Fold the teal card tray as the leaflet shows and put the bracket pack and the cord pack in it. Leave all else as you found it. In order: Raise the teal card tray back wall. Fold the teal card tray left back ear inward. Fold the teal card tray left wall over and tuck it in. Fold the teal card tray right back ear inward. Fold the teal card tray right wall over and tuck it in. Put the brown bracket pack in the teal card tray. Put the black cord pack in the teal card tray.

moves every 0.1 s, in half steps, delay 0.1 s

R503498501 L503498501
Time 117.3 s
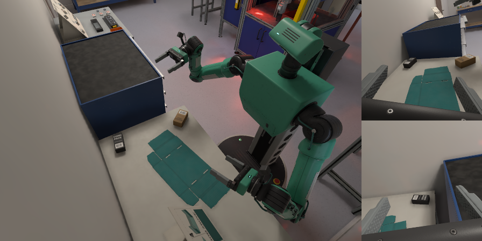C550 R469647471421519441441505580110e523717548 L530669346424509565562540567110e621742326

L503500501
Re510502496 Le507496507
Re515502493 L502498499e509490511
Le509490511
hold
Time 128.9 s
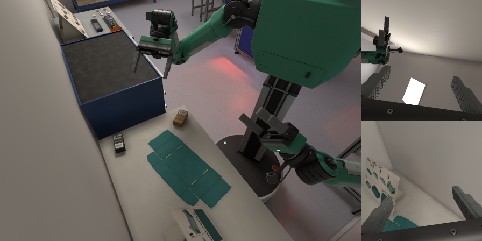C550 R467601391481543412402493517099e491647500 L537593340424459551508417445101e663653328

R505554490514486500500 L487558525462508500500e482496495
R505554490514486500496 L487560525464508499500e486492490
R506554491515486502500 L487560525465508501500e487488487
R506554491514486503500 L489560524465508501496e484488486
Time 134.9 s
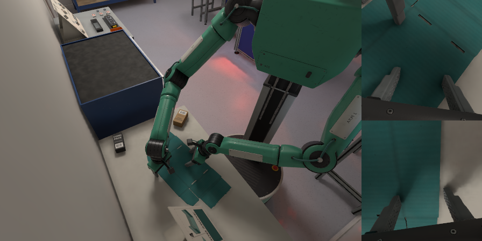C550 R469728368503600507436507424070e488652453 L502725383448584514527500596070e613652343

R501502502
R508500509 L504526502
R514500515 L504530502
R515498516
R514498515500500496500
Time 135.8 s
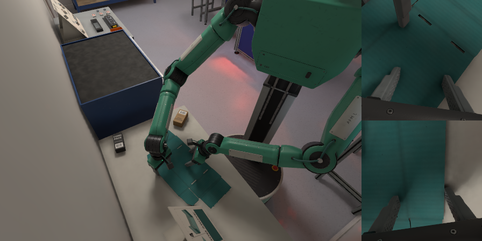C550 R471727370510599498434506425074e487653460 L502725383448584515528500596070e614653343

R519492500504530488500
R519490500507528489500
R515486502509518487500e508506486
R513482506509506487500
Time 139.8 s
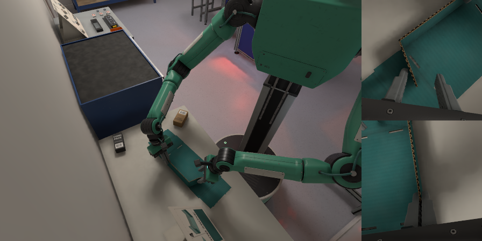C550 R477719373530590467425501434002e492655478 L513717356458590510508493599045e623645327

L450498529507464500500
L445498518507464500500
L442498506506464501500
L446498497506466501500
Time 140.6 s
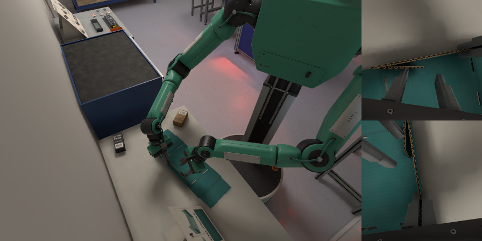C550 R476719373530590467425501434002e492655477 L496716363456590498465485593045e609649342

L500500500
hold
L497502499
hold
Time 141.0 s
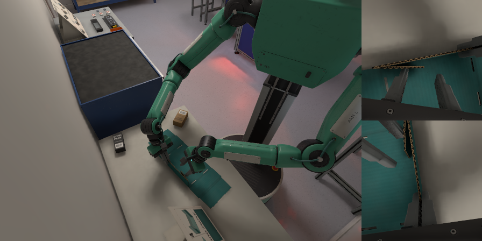C550 R476719373530590467425501434002e492655477 L496716362456590498466485593045e609649342

hold
hold
L536498508506490498500
L575498517511478498495
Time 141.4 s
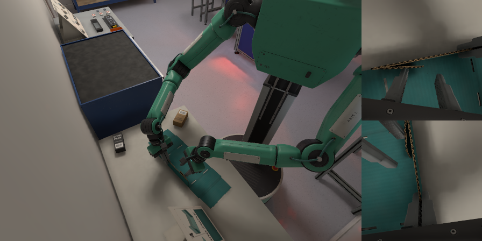C550 R476719373530590467425501434002e492655477 L496717363456590498465484592045e608649343

L597498514512474497500
L596500503512474497480
L585502470511480495500
L574504437510486494480e569494459
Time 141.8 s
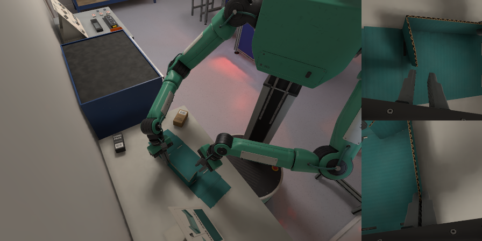C550 R477719373530590467425500434002e492655477 L516716364458591499448477583020e625656339

R503520501500500500500 L564506414508488495500e563484453
R501516502 L561508409508488495500
R501510502497500499500 L562508411507490493500
R502506503494500499500 L561504414507492493500
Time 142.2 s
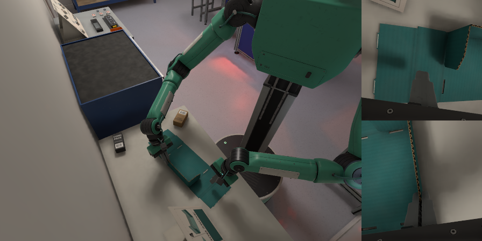C550 R476719373530589467425501434002e492655477 L529718346462592501440475576000e639654330

R502504503493500497500 L560504419504494495500
R500500504492500495500 L556506427502494496500
R500494504490500492500 L532514461502496496500
R499490506487500491500 L506518494502498496500
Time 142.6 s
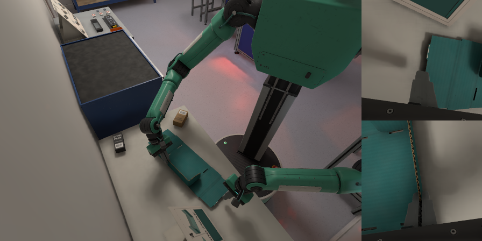C550 R476719374533587464425501434002e492655479 L541719330465594502435475572000e651650324

L486502519503500498500
L480480525503502498500
L478460526504502500500
R502502499 L478450526507500503512
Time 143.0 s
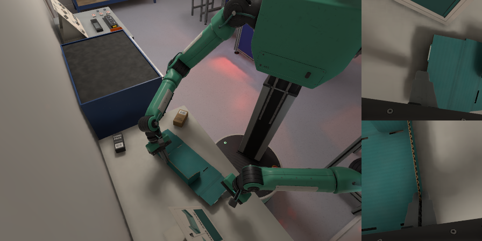C550 R476718374535585461425500434002e492655481 L538718333467594505436474572000e649650324

R502504499501500502500 L476450529510500508500
R503506498503500505500 L470458535512500511536
R503510498504500507500 L465468541513500513500
R505510497506500506500 L461478543513500513527
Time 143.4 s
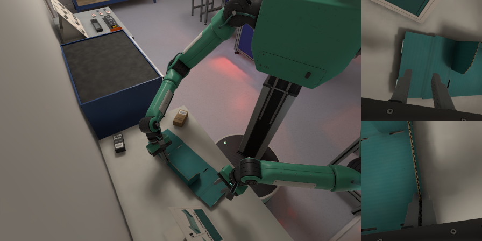C550 R476719374533587463425500434002e492655480 L532708340461591512437464569036e646650324

R503516498506500506500 L457490548513500513500
R503520498503498505500 L455500552511500510511
R504522500 L453510553506500506500
R504522500503500505500 L453518546e454510524
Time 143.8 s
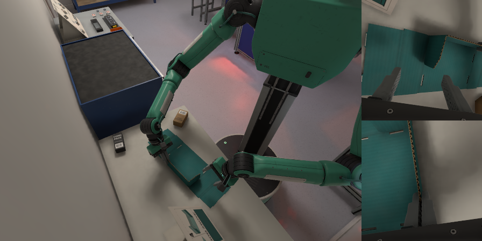C550 R476720374531589466425501434002e492655478 L523707351454587520441454566068e641653329

L458526534502500499500
L463528521503502498488
L474520514503502498500
L484508512501502497470
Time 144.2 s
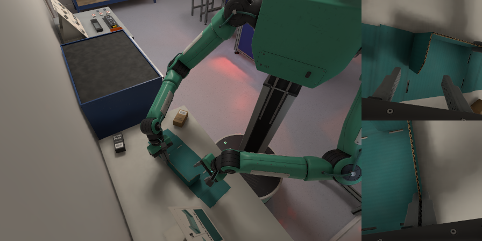C550 R476720374530589467425501434002e491655478 L514712357455587522441453565058e631654334

L492504510494502490500
L496510505485502481494
L497520502481502477500
L500528500478502473500
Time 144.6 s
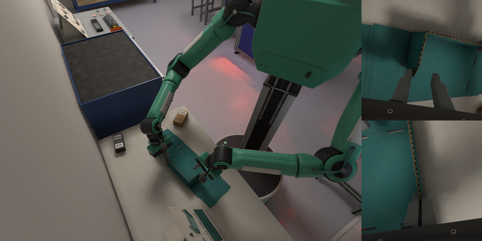C550 R476720374530589467425501434002e491655478 L512715359464592516438464569032e624653336

L502532499477500474500
L503534498475500476500
L503532498473500477500
L503526498477500479500
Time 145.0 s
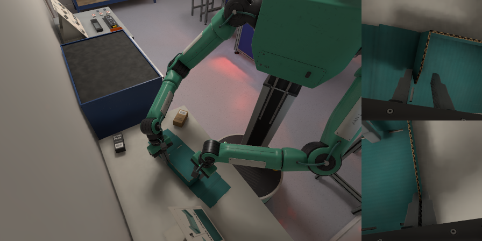C550 R476720374530589467425501434002e491655478 L512722359482598499433488574032e613650340

L506514494487500487500
L508504490495500496487
L508498490
L507496493500500500500
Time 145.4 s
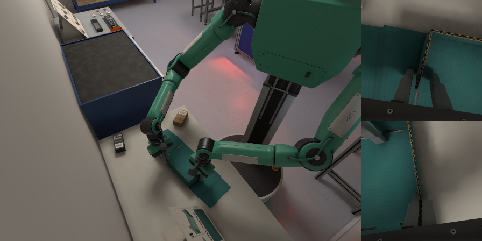C550 R476720374530589467425501434002e491655477 L513725358490599490433500574019e607649343

hold
L503500498
L502500499500500500482
hold
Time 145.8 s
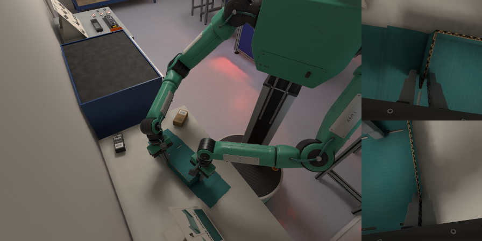C550 R476720374530589467425501434002e491655478 L514724357490599490433500574009e608649342

hold
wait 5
L503498498
hold
hold
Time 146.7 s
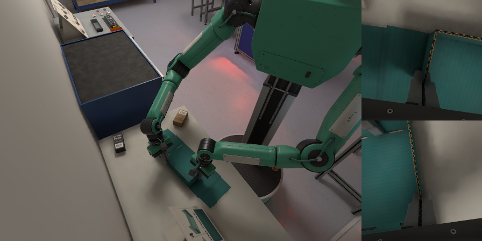C550 R476720374530589467425501434002e491655478 L514724357490599491433500575002e608649342

hold
R504512500 L502496499500498500514
R504506500 L506494501499500503500
R504504500 L525486517503504512500
L545480530506510525500
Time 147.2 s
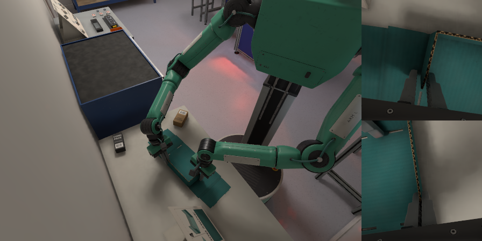C550 R476720374530589467425501434002e491655478 L514724357489599491433499574016e609649341

L554474506509510532500
L549470473510506531484
R504500500 L543480437511502524500
R503496501500500500500 L545492417510498515500
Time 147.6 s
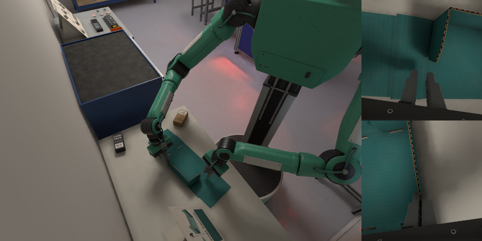C550 R476720374530590467425500434002e491655478 L524719357469595497440482578004e629652332

R501492502497500499500 L552500410508494505500
R499488503494500499500 L559502413506492498500
R499488503493500497500 L561504417505492497500
R501490502495500496500 L558508428502494496500
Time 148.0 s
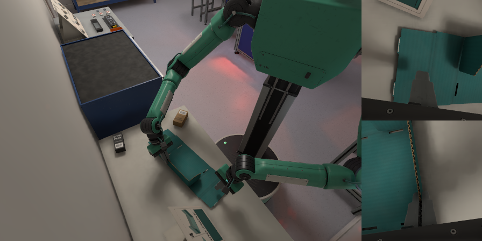C550 R476718374531589466425500434002e491655479 L534718339464593502438474574000e645649324

R499490503491500494500 L534516460502496496500
R498486504489500490500 L506520491502498496500
R499490506491500494500 L495514508
hold
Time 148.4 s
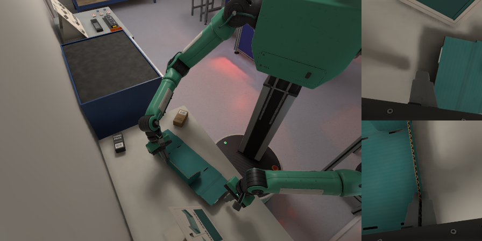C550 R476716374535585461425501434002e491654481 L541721330466594503435474571000e650648322

hold
hold
hold
R502498499
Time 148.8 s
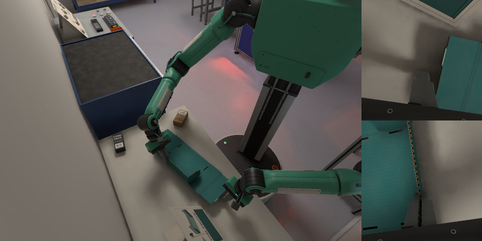C550 R476716375536585460425500434002e491654482 L541722330466594503435475571000e650648322

L504498502
hold
hold
hold
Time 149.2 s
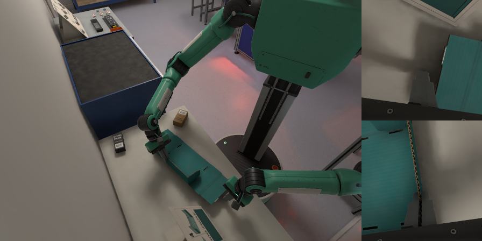C550 R476716374536585460425500434002e491654482 L541722330466594503435475572000e650648322

L492488510502502499500e485492495
L482474521503502498500
L478458526506500501500
R503500501500500500500 L478448526508500505512
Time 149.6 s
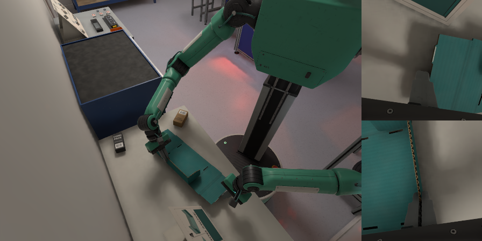C550 R476716375535585460425500434002e491654481 L539718333467594505435474572000e648647321

R507502496501500502500 L473446532511500510500
R510504494502500503500 L465456541513500513536
R512506493505498504500 L461468546514500515500
R510510496506498506500 L458478546514500515528
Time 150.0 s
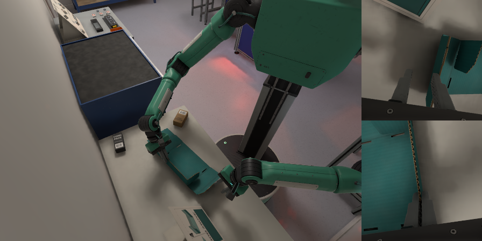C550 R475717374532587463425500434002e491654481 L533708340461591512437464569036e646646321

R508516497506498506500e506510484 L456488549513500513500
R506518498506498506500 L453498556511500510512
R504514500 L454510555506500506500
R506508501503500505500 L457518548
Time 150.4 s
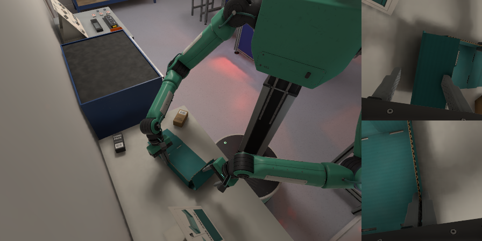C550 R476720374531589466425501433002e492655478 L523707351454587520441454566068e641650325

L460526535502500499500
L463528521501502497488
L474520514501502497500
L484510512502502496482
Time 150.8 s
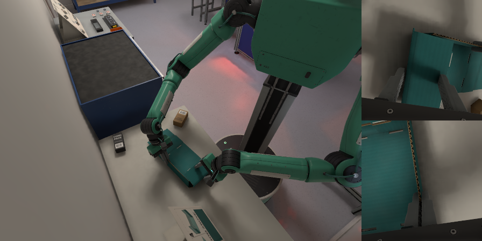C550 R476720374530589466425500434002e492655478 L514712357455587521441453566056e631652331

L492506510495502489500
L495510508487502482492
L499520503481502477500
L503530501477502474500
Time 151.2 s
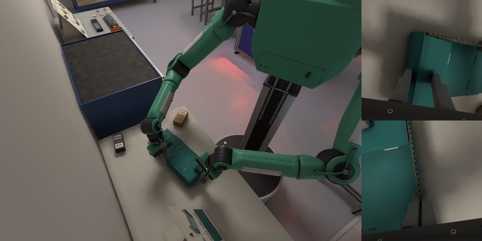C550 R476720374530589466425500434002e492655478 L512714359464592517438463569032e624651333

L504536500474500474500
L506540498474500474500
L505536497473500477500
L505530497474500478500
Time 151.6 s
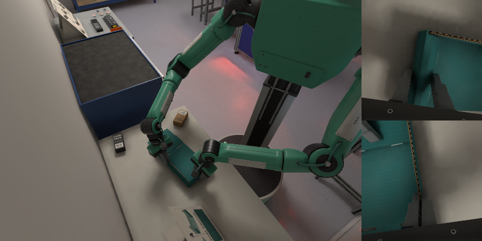C550 R476720374530589467425500434002e492655478 L512721359482598500434488574032e613648338

L507516493484500486497
L511504491
L513500487
L514498489499500498488
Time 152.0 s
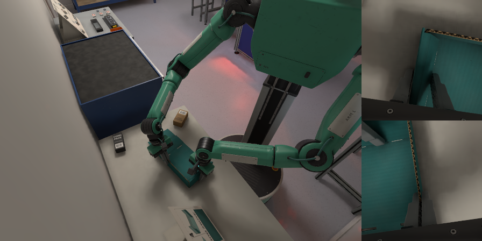C550 R477720373530589467425500434002e492655478 L513724358489599491433499574030e607647341

L511498491
L508500495498500497490
L507500496496500498490
L505500497496500498491
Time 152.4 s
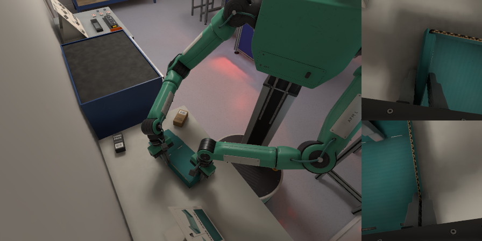C550 R477720373530589467425500434002e492655478 L514724357489599491433499574017e608647340

L503500498499500498492
L503500501499498498493
L501500502499498498495
L501500502499500498495
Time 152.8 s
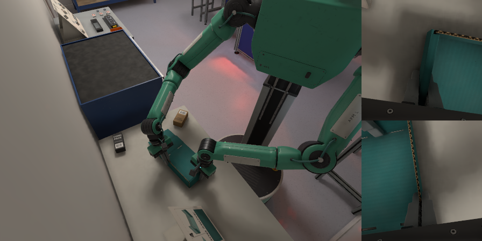C550 R477720373530589467425500434002e492655478 L514724357489599490433500574009e608647340

hold
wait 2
L501506502500500500506
L501510502
L501516502
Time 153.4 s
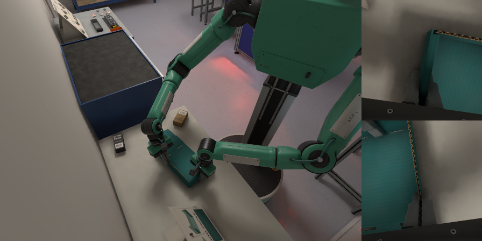C550 R477720373530589467425500434002e492655478 L514724357490599490433501574009e608647340

L501518502
L501518502
hold
L501512502502498499506
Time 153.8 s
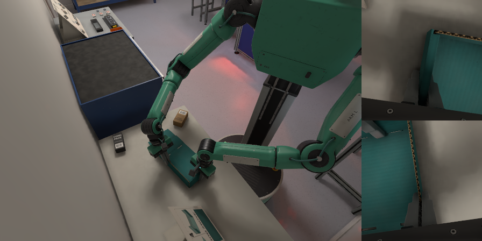C550 R477720373530590467425500434002e492655478 L514725357490599490433501575010e607647341

hold
hold
hold
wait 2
R502502503501500502518 L501508502501500502490
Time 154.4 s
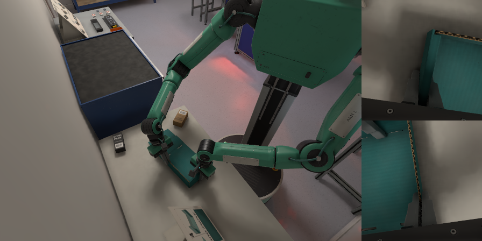C550 R477720373530590467425500434002e492655478 L514726357490599490433501574009e607647341

R496496509501502502537 L504506500
R474492538501512502500 L516504488
R456490566504522502516 L527500476
R475492573503528501500 L527500476
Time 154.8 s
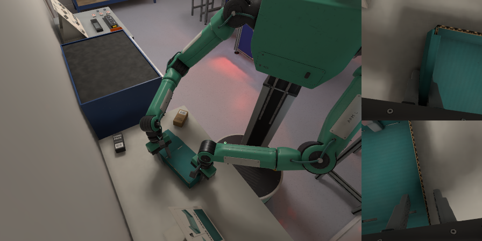C550 R472719379527590466421500439046e491654481 L515726355490599491433500574009e608648340

R509494558502530499500e519492564 L516500485
R532496539503532498500e530504552 L509500492
R543498523502534496500
R546498509501536494500 L503500498
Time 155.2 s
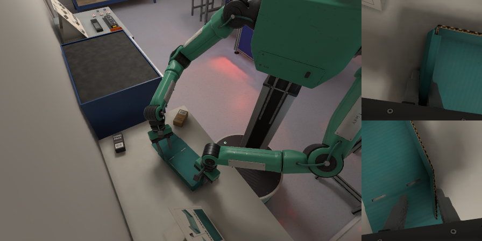C550 R474718390519591462409502458046e494652495 L518726352489599491434500575009e612648337

R545498500501536494500
R544498491503536493500
R543498482501538494500
R541498474501538494500
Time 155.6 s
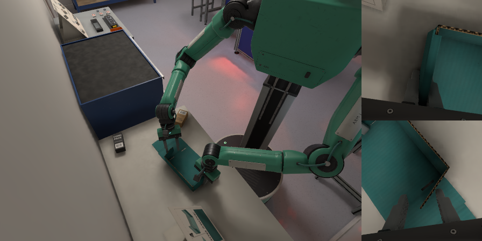C550 R483718389513590459401507485046e502655500 L519726352490599491434500575009e612648337

R536496468501536494500
R529496460500536496500
R523496454500536496500e550540456
R514498451500536496500
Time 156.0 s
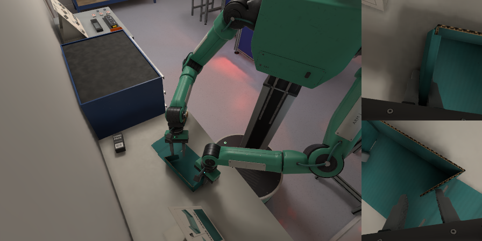C550 R490718382504590457401511512045e511663496 L518726352490599491433500574009e612648337

R506498449498536494500
R497496450497538495500
R493496455498534497500
R495496473499522498500
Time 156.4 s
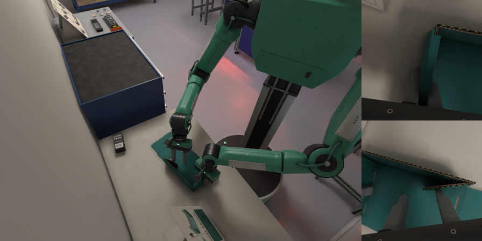C550 R490718371496590456409515539045e521670485 L518726352490599491433500574009e612647337

R499498491
hold
R503498501
R504498507500500500500
